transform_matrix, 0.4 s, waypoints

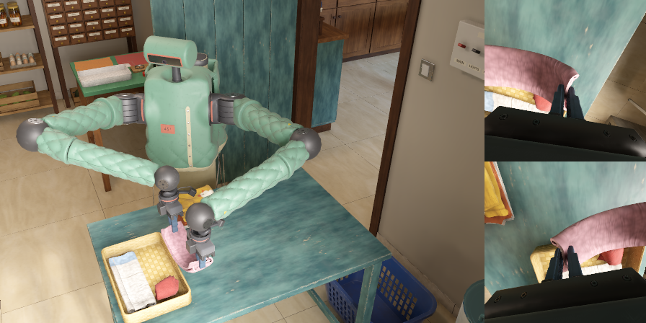R 698 46 138, 6 4 -100, 85 53 8, 11. L 878 161 138, -7 -4 -100, 85 52 -8, 7. Base. Camera 2047 321 1282, -84 -2 -54, -1 100 -1
right matrix: -0.531 0.845 0.065 0.698 0.848 0.529 0.042 0.046 0.001 0.077 -0.997 0.138; gripper: 0.011
left matrix: -0.526 0.848 -0.068 0.878 0.851 0.524 -0.040 0.161 0.002 -0.079 -0.997 0.138; gripper: 0.007
base: 0.000 0.000 0.000

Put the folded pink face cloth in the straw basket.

right matrix: -0.452 0.891 0.038 0.733 0.892 0.452 0.020 -0.090 0.001 0.043 -0.999 0.134; gripper: 0.005
left matrix: -0.449 0.893 -0.031 0.922 0.894 0.448 -0.017 0.007 -0.001 -0.035 -0.999 0.135; gripper: 0.004
